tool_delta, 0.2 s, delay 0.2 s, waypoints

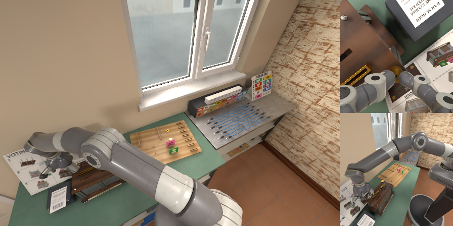R -569 773 325, -5 100 1, -97 -5 24, 4, tips 0 -14 175, 30 95 176, 0 13 179, -30 95 176. Base. Camera 963, 0 70 72, 100 0 0

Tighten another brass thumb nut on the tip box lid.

R498497508501499530496t500521490i500500500m500462479r500500500 B500500500
